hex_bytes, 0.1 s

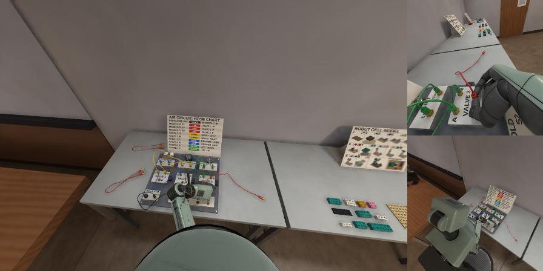R 21 839 428, 13 73 68, 94 13 -32, 0, tips 20 41 129, 25 68 131, 8 54 77, -13 51 68. Base. Head 3 44. Camera 889, 0 69 72, 100 0 0

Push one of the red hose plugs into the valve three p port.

7F1803815800800800FFF800800800800800800800800800800800800800800800800800
